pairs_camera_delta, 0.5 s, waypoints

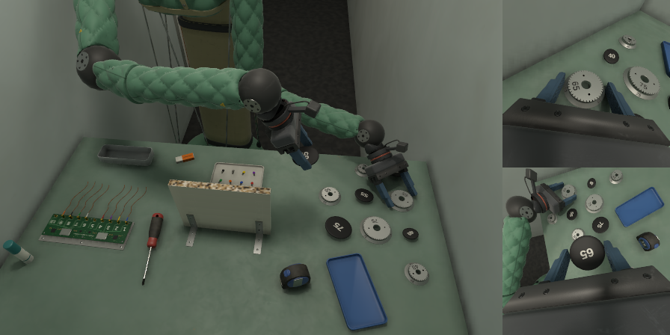R 131 -34 794, 55 58 60, -13 77 -62, 64. L 439 88 970, 40 90 -13, -90 37 -24, 76. Camera 843, -5 -63 -78

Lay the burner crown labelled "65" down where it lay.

R: position x=+0 y=+0 z=+0 grip=-10 | L: position x=+0 y=+1 z=+1 rotation rx=+0.1 ry=+0.1 rz=+0.0 grip=+17
